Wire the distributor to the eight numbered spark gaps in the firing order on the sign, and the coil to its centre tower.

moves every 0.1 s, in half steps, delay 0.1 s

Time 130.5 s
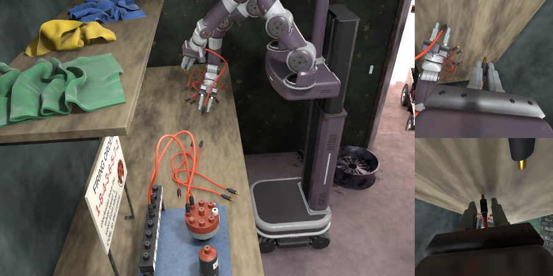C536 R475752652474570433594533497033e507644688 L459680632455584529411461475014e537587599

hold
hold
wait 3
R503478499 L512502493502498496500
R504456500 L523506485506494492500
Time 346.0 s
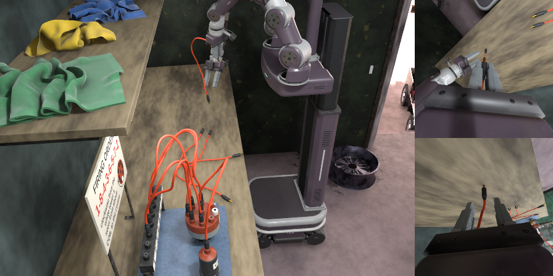C536 R485738690477584451584491446045e517621711 L496681659498597523428515433014e543582614

R502548483502500492500e474542494 Le498500499
R497534483500500496500
R495524479
R489520477
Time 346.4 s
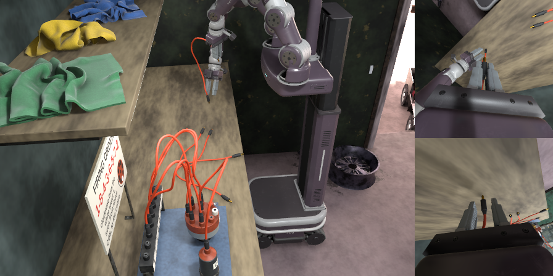C536 R485748687482585451583486446034e511631710 L496681659498597523428515433014e543582614

R486516475
R486512478
R494506486
hold
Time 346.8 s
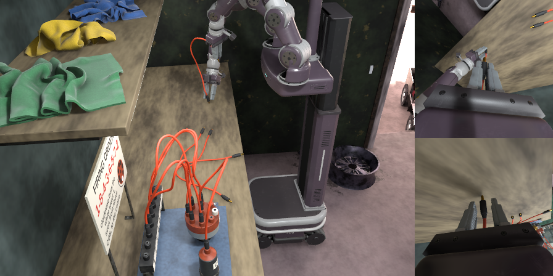C536 R482752682483585451583486446034e509635706 L496681659498597523428515433014e543582614

hold
hold
hold
R501498498500500500466
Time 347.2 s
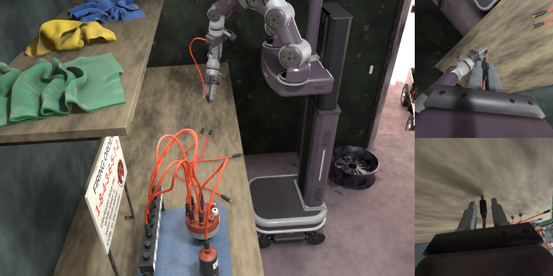C536 R482752682482585451583487446034e508635706 L497681659498597523428515433014e543582614

hold
hold
hold
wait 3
R503484499 L502502487497500505500
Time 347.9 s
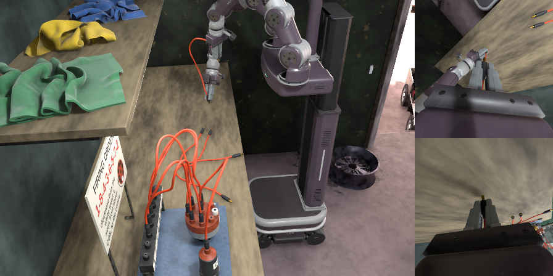C536 R482752682482585451583486446014e508635706 L496681659498597523428515433014e543582614

R504466497 L500506473492502512500
R504446496 L500508455489502522500
R508430493502502501500 L499512439487502527500
R512420486504506502500 L496516427489502530500
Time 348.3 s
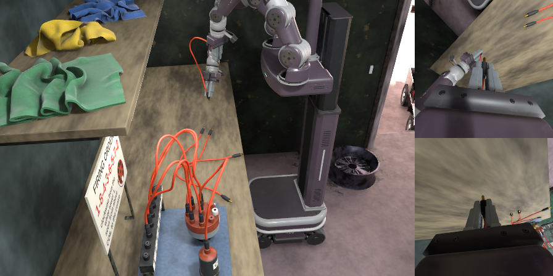C536 R482746682482585451583487446014e510629705 L496682654491598519426506433014e546581613

R514416476503510504500 L495518420493502532500
R515414470504512506500 L496518418498500532500
R518414469503512508500 L495518420502500528500
R519416467503514508500 L497516420508498520500
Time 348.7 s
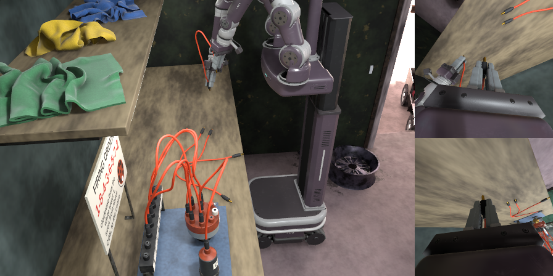C536 R484728678476586455579491440014e520612699 L495686638469594514426486434014e550578608

R518418464501516507500e565432463 L499516421514494516500
R520418463500516509500 L500516420519488512500
R520418463498514508500 L499516421523486507500
R519424465498514508500 L501516429525484503500
